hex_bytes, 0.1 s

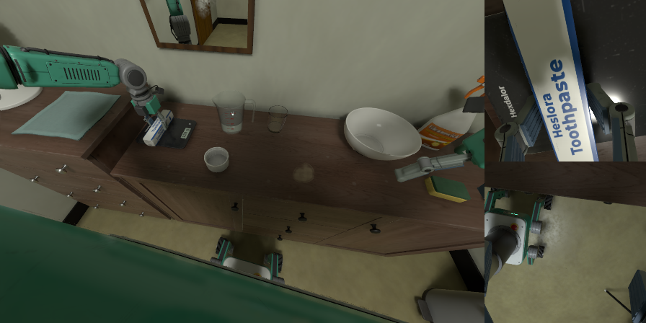R 363 271 132, 0 100 0, 97 0 -25, 116. L -353 482 512, 0 100 0, 98 -1 -17, 42. Base. Head 14 55. Camera 525, 0 83 56, 100 0 0

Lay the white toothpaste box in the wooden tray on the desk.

800800800800800800000800805739800800800AE5800800800800800
